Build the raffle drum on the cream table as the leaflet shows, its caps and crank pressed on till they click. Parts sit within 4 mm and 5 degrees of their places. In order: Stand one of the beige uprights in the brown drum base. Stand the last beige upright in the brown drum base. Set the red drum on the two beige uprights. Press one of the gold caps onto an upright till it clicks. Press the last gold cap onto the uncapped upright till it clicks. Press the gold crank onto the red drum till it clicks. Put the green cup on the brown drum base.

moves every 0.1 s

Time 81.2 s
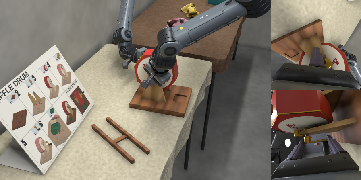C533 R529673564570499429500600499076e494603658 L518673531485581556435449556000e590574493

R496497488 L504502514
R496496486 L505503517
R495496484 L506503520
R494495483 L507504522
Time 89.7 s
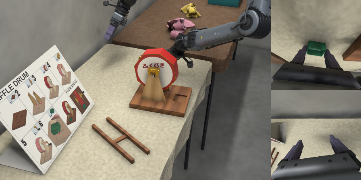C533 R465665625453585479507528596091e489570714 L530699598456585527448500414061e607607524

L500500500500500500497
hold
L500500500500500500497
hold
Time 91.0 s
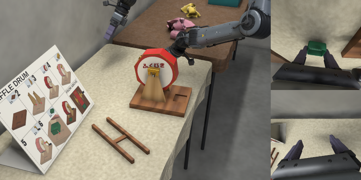C533 R465665625453585479507528596091e489570714 L532694597455586525449498414055e609606522

L539485481496495502500
L548489476497496502500
L548491472498496503500e535483476
L540491464498496503500e532479475
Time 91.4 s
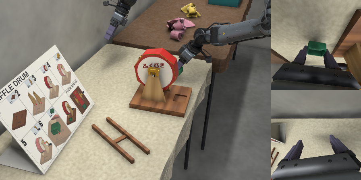C533 R465665625453586479507528596091e489570714 L551689587450585518455492411055e624600512

L530491455498495503500e531475475
L515492448499495503500e525472475
L502494445500496502500e517472476
L489495444501496502500e509474478
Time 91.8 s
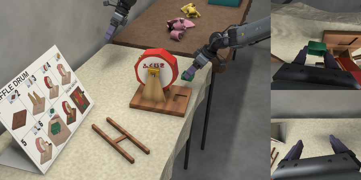C533 R465665625453586479507528596091e489570714 L559685566446583513462489408055e635588501

L484497446501496502500e504477482
L481500449501495503500e501483486
L480504454501495503500e498489491
L483508468501495503500
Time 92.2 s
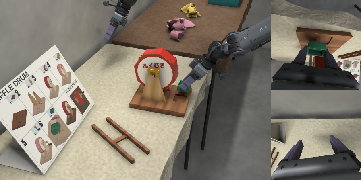C533 R465665625453585479507528596091e489571714 L551685543442581510469489406055e635581495

L487509483502496502500
L493507494501498501500
L497503497500499501500
hold
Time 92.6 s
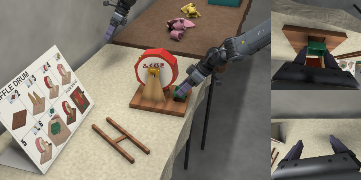C533 R465665625453585479507528596091e489570714 L547688538440579509473490404055e634582496

hold
hold
L500505500
L501509501
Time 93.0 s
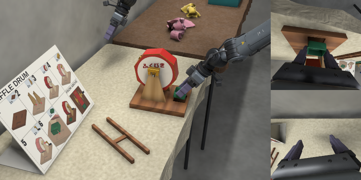C533 R465665625453585479507528596091e489570714 L548690538440579509473490404055e634582496

L500510501
L500508500
L501505500
L502502501500500499500
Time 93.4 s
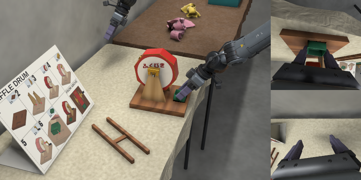C533 R465665625453585479507528596091e489570714 L548692539440579509473490404055e633584497

L502500501
L501500500501500498500
L499503500504500493500
L498505499506500489500
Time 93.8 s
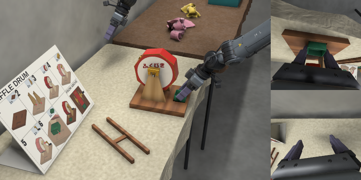C533 R465665625453585479507528596091e489570714 L548693539446583512472496404055e632584496

L498506498504500492500
L499505499
L500503500
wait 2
L500500500
hold
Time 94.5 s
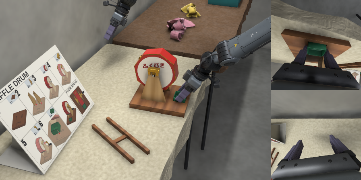C533 R465665625453585479507528596091e489570714 L548695538450585514472500404055e629584496

hold
hold
L500500500500500500510
hold
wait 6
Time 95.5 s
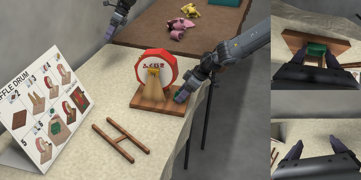C533 R465665625453585479507528596091e489570714 L548695538450585514472500404065e629584496

L505492498
L511482496499500500500
L516473493493501499500
L517467493487502498529
